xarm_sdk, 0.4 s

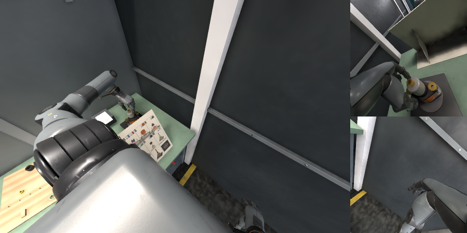R 293 -200 834, 1 1 -100, 100 0 1, 96, tips 17 -13 122, 29 106 123, 6 107 125, -18 107 121. L 317 631 945, 0 0 -100, -42 91 0, 30, tips 16 -16 124, 27 -81 125, 6 -44 75, -13 -41 66. Base. Head 40 52. Camera 111 49 1544, 47 40 -78, 64 -77 0
right.set_servo_cartesian([292.6, -199.8, 833.9, 179.7, -0.4, 90.0])
right.set_gripper_position(850)
right.move_thumb(16.8, -12.8, 121.9)
right.move_index(29.1, 106.0, 123.5)
right.move_middle(5.6, 107.0, 124.6)
right.move_ring(-18.0, 106.8, 121.1)
left.set_servo_cartesian([317.1, 631.0, 944.6, 179.8, 0.1, -155.0])
left.set_gripper_position(267)
left.move_thumb(16.5, -15.7, 123.8)
left.move_index(26.6, -80.9, 125.4)
left.move_middle(5.6, -43.7, 74.6)
left.move_ring(-13.2, -40.6, 66.1)
base.move(0.0, 0.0, 0.0)
head.move(40.0, 51.6)

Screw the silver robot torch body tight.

right.set_servo_cartesian([291.1, -199.8, 834.5, 179.6, -0.4, 90.0])
right.move_thumb(16.8, -12.7, 121.9)
right.move_index(29.1, 105.9, 123.5)
left.set_servo_cartesian([290.5, 629.2, 945.1, 179.8, 0.2, -155.0])
left.set_gripper_position(232)
left.move_thumb(16.4, -15.9, 123.8)
left.move_index(25.7, -73.3, 124.3)
left.move_middle(5.6, -44.1, 74.5)
left.move_ring(-13.3, -40.6, 66.3)
base.move(-0.1, 0.0, 0.0)
